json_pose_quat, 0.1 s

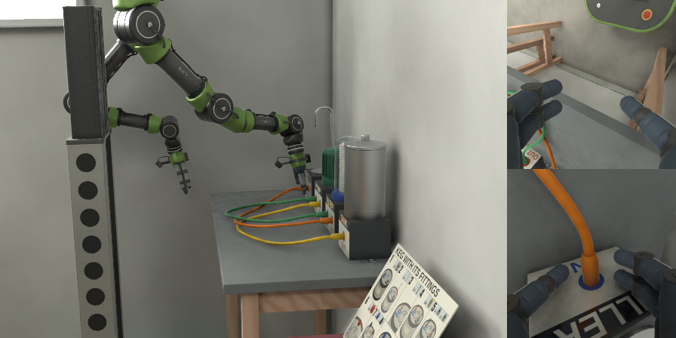R 626 126 923, 19 41 -89, -4 91 41, 45, tips 0 -32 145, 12 31 147, -12 30 147. L 191 190 916, 24 -44 -86, -4 88 -46, 59, tips 0 38 145, 12 -37 147, -12 -38 146. Base. Camera 250 -2349 1519, 8 98 -21, 100 -8 -2
{"right": {"position": [0.626, 0.126, 0.923], "rotation": [0.099, -0.001, 0.973, 0.209], "gripper": 0.045, "thumb": [0.000, -0.032, 0.145], "index": [0.012, 0.031, 0.147], "middle": [-0.012, 0.030, 0.147]}, "left": {"position": [0.191, 0.190, 0.916], "rotation": [0.112, -0.049, 0.964, -0.235], "gripper": 0.059, "thumb": [0.000, 0.038, 0.145], "index": [0.012, -0.037, 0.147], "middle": [-0.012, -0.038, 0.146]}, "base": [0.000, 0.000, 0.000]}

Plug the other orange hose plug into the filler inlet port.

{"right": {"position": [0.606, 0.126, 0.946], "gripper": 0.059, "thumb": [0.000, -0.038, 0.145], "index": [0.012, 0.038, 0.147], "middle": [-0.012, 0.037, 0.146]}, "left": {"index": [0.012, -0.038, 0.147]}}
